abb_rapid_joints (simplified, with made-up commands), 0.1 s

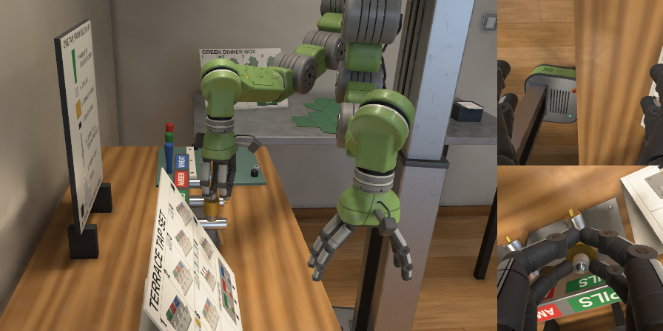R joints -59 42 24 37 135 128 114, 382 306 164, -1 0 -100, 19 98 0, 0, tips 19 -6 146, 18 7 146, -18 16 147, -18 -15 147. L joints 85 -19 79 56 113 156 -145, 115 596 188, 0 0 -100, 99 13 0, 126, tips 18 74 147, 18 -74 147, -18 -74 147, -18 74 147. Torso joints 766. Base. Camera 278 1280 648, 4 -92 -39, -100 -6 4
T_ROB_R: MoveAbsJ [-59.0,41.6,23.7,36.7,134.5,128.0,114.2], v10, fine, tool0;
T_ROB_R: g_MoveTo 0.0;
T_ROB_R: Set_thumb [18.6,-6.3,145.9];
T_ROB_R: Set_index [18.4,6.7,146.0];
T_ROB_R: Set_middle [-18.4,16.1,146.6];
T_ROB_R: Set_ring [-18.4,-15.1,146.6];
T_ROB_L: MoveAbsJ [85.1,-19.5,79.1,56.5,112.7,156.4,-144.9], v10, fine, tool0;
T_ROB_L: g_MoveTo 126.1;
T_ROB_L: Set_thumb [18.4,74.0,146.6];
T_ROB_L: Set_index [18.4,-74.1,146.5];
T_ROB_L: Set_middle [-18.4,-74.1,146.5];
T_ROB_L: Set_ring [-18.4,74.1,146.5];
Set_torso [765.6];
Set_base [0.0,0.0,0.0];

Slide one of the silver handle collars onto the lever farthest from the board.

T_ROB_R: MoveAbsJ [-59.0,41.3,23.5,37.0,134.8,127.5,114.5], v30, fine, tool0;
T_ROB_R: Set_thumb [18.7,-4.3,145.1];
T_ROB_R: Set_index [18.4,3.3,144.5];
T_ROB_R: Set_middle [-18.4,10.5,145.0];
T_ROB_R: Set_ring [-18.4,-9.9,144.8];
Set_base [0.1,0.1,0.0];
